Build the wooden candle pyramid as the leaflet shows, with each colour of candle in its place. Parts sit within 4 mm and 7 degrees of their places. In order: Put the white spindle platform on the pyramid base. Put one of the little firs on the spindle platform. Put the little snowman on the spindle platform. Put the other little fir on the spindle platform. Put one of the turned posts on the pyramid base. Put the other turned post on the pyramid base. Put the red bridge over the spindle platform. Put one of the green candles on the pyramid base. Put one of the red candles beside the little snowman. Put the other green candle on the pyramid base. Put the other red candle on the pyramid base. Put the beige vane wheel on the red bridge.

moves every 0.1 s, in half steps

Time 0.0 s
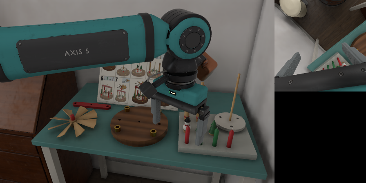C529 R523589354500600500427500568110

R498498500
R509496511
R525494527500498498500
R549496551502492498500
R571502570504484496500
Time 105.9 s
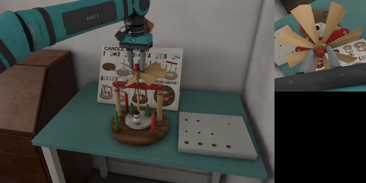C529 R499584441500600500408500538033

R498480498
R498464498
R498446498
R498432498
R498426498
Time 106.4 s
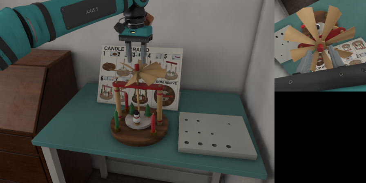C529 R499576441500600500408500538043

R498432498
R498446498
R498466498
R498482498
hold
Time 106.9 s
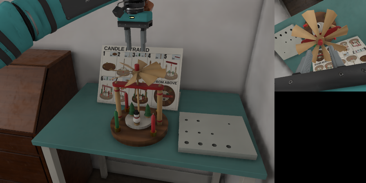C529 R499565441500600500408500538043

hold
hold
hold
hold
hold
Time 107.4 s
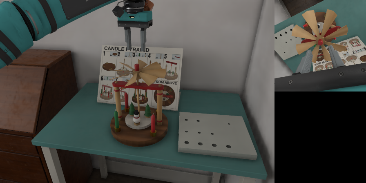C529 R499565441500600500408500538043

hold
hold
hold
hold
hold
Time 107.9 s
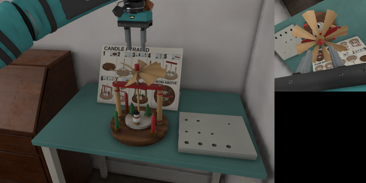C529 R499565441500600500408500538043

done
